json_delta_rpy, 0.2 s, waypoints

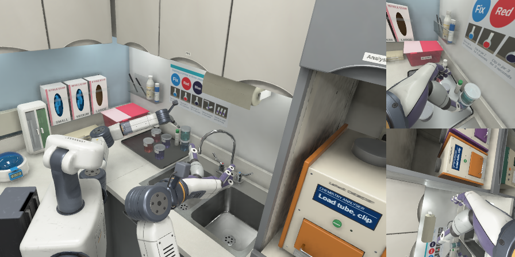R 444 -113 1501, 32 94 16, 87 -22 -43, 96, tips 15 -12 123, 21 106 124, 4 106 125, -13 107 122, -28 104 102. L 429 797 1147, 60 40 -69, 52 -85 -4, 86, tips 14 4 125, 21 -98 126, 4 -97 126, -13 -98 122, -28 -98 106. Base. Camera 286 -690 1893, 16 87 -46, 99 -14 8

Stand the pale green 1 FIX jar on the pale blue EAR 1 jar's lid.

{"done": true}
